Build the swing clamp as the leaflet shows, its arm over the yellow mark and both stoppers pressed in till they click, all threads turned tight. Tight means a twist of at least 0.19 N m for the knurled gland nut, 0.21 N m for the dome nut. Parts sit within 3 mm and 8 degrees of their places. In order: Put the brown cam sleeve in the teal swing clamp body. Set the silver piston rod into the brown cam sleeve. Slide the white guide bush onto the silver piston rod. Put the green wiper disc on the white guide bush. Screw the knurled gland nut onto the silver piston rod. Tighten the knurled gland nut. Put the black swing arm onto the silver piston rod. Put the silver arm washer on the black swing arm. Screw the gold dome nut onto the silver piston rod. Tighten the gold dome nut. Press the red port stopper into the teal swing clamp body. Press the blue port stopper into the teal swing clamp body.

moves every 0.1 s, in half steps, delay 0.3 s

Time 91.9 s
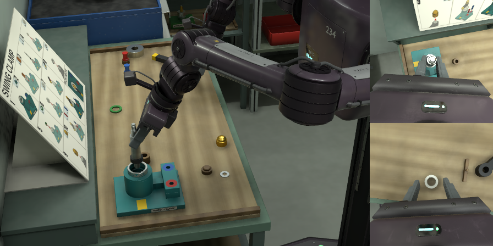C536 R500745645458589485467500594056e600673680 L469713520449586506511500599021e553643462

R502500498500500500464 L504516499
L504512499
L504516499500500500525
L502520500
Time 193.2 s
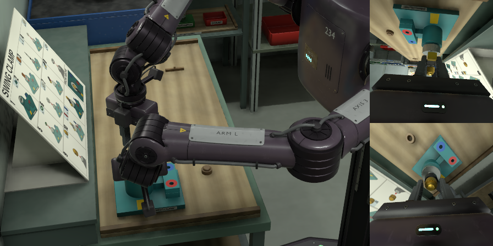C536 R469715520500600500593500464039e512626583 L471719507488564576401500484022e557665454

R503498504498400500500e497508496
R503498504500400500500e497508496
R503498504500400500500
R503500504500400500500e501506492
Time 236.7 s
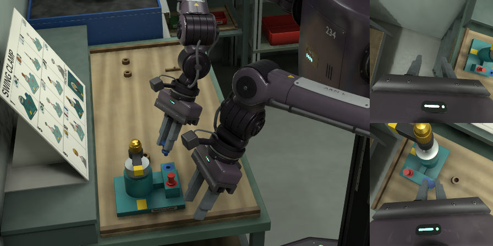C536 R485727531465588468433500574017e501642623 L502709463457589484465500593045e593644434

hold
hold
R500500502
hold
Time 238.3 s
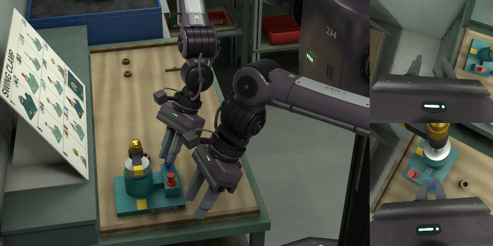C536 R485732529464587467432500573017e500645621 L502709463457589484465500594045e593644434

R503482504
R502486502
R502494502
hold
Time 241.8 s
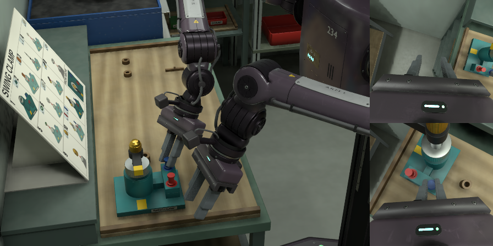C536 R485735530463586466432500574017e499647622 L502709463457589484465500594045e593644435

hold
hold
hold
R502490502498500502524
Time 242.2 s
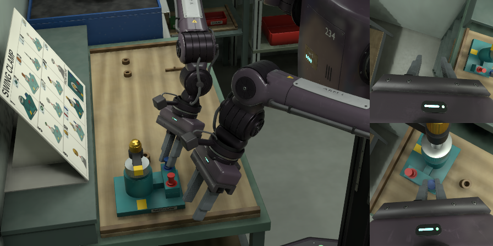C536 R485735530465588468432500573017e499647621 L502709463457589484465500593045e593644434

hold
hold
hold
hold
hold
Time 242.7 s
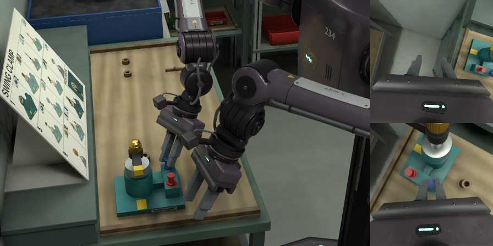C536 R485734529464587467432500573029e500646621 L502709463457589484465500593045e593644434

hold
hold
hold
R506484511500502500500e503488506
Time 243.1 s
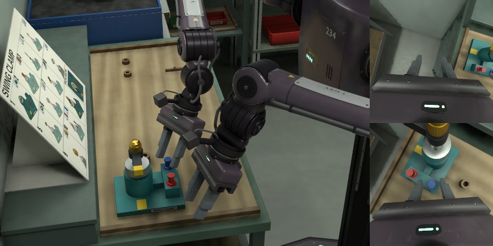C536 R485734530464588467432500573041e500646621 L502709463457589484465500593045e593644434

R507466523500504500500e508476515
R502448540502508498500
R490440558502514498500
R474444572500520498500
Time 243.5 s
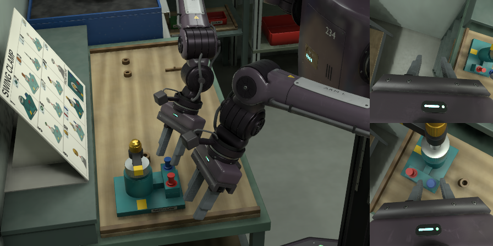C536 R486730532464588468433500574041e500643623 L502709463457589484465500594045e593644434

R463452580502524498500
R453460581502528498500
R445464582502530500500
R443470581500528500500e524496545
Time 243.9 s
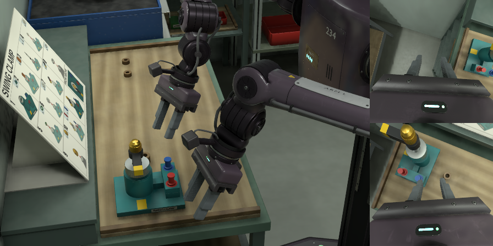C536 R481719546461588474444500583041e505639636 L502709463457589484465500594045e593644434

R444474579500524500500
R449478570500518500500
R456482559502514500500
R466488543502508502500
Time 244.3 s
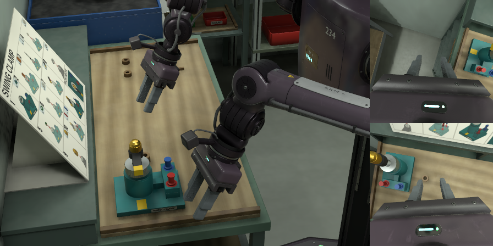C536 R468712564457589482463501593041e511639648 L502709463457589484465500594045e593644434

R478492529500504502500
R490494516
hold
hold
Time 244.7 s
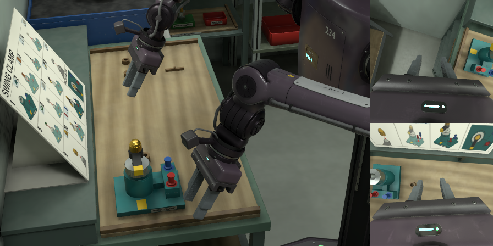C536 R460709574456589486469500595041e514641653 L502709463457589484465500594045e593644434

hold
hold
hold
R504500497
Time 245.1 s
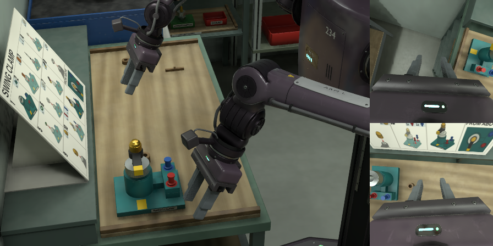C536 R460709575456589486469500595041e514641654 L502709463457589484465500593045e593644434

hold
hold
hold
hold
hold
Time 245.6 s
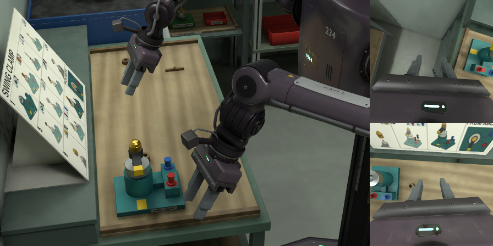C536 R460709574456589486469500595041e514641653 L502709463457589484465500593045e593644434

hold
hold
hold
hold
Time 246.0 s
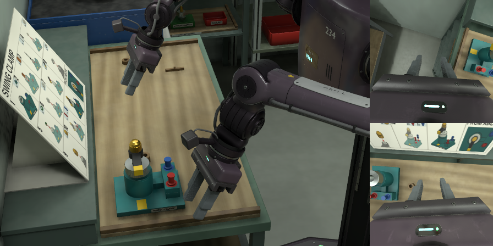C536 R460709574456589486469500595041e514641653 L502709463457589484465500594045e593644434

hold
hold
hold
hold
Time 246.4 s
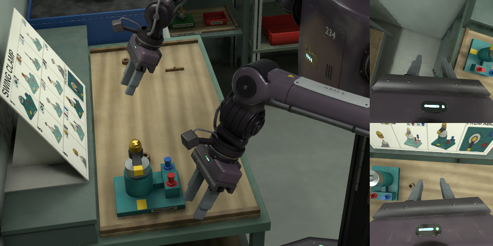C536 R460709574456589486469500595041e514641653 L502709463457589484465500594045e593644434

done
